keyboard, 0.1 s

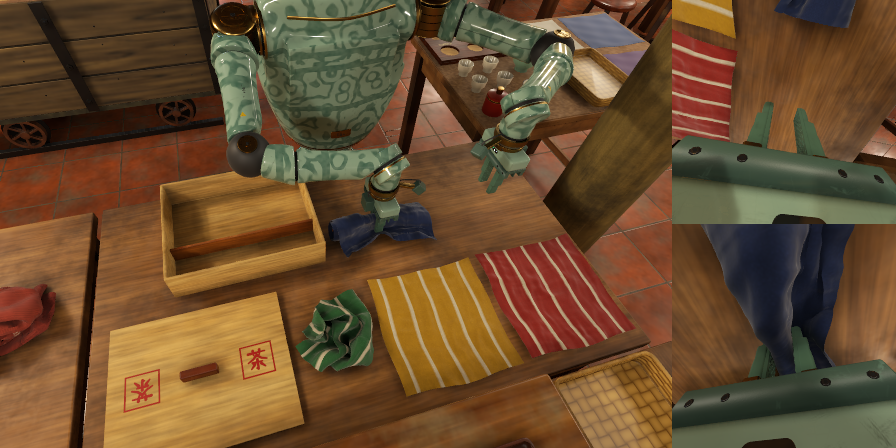R 125 798 607, -1 100 0, 29 0 -96, 20. L 374 669 633, 0 100 0, -28 0 96, 28. Base. Camera 813, 2 80 60, 100 -3 0

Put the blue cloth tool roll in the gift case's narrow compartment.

R> r1 x10
